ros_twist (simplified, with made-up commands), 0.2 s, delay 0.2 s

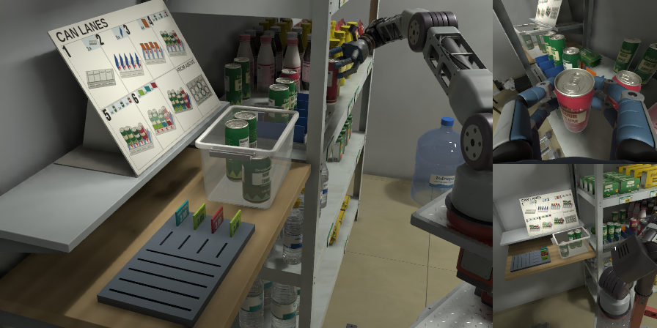R 90 -647 141, 94 -9 -34, -10 -100 0, 48, tips 19 -32 146, 18 32 146, -18 32 146, -18 -32 146. Base. Camera 1387 407 600, -59 -68 -44, -75 66 -1

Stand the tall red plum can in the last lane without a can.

twist: {linear: {x: 0.029, y: 0.107, z: 0.044}, angular: {x: 0.02, y: 0.04, z: -0.58}}
gripper: {position: 0.034}
thumb: {thumb_x: 0.000, thumb_y: 0.000, thumb_z: 0.000}
index: {index_x: 0.000, index_y: 0.000, index_z: 0.000}
middle: {middle_x: 0.000, middle_y: 0.000, middle_z: 0.000}
ring: {ring_x: 0.000, ring_y: 0.000, ring_z: 0.000}
cmd_vel: {linear: {x: 0.000, y: 0.000}, angular: {z: 0.00}}
